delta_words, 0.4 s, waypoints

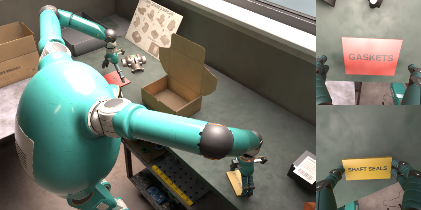R 315 967 686, 1 100 0, 20 0 -98, 105, tips 0 -63 145, 12 59 146, -12 59 146. L -246 944 1386, -1 100 -1, 63 0 -78, 126, tips 0 95 132, 12 -94 134, -12 -94 134. Base. Camera 982, 0 64 76, 100 0 0

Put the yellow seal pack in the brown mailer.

R left 1 down 3 tipaway 1 close 15t500512502i500489501m500487501 L right 7 near 6 tipaway 0t500500500i500500500m500500500
